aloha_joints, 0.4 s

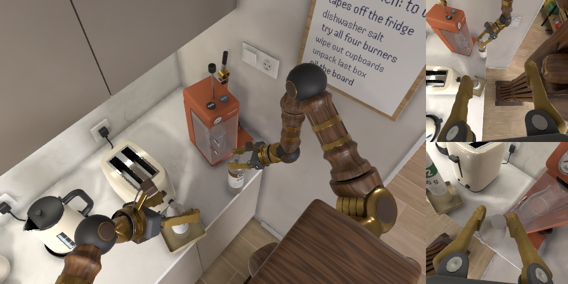R joints 128 17 -13 131 137 -60 -4, 461 -271 1122, 75 34 -57, 41 -91 1, 43. L joints 144 46 55 117 -16 -46 145, 372 56 1403, -7 -77 -64, -94 -16 29, 100. Torso joints 613. Camera 84 209 2101, 40 -41 -82, -74 -67 -4
[2.505, 0.799, 0.964, 2.037, -0.274, -0.803, 2.535, 1.00, 2.232, 0.292, -0.229, 2.284, 2.387, -1.041, -0.078, 0.43, 0.613]

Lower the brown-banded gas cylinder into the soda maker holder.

[2.505, 0.798, 0.964, 2.036, -0.274, -0.803, 2.535, 1.00, 2.232, 0.293, -0.230, 2.282, 2.386, -1.039, -0.076, 0.00, 0.613]
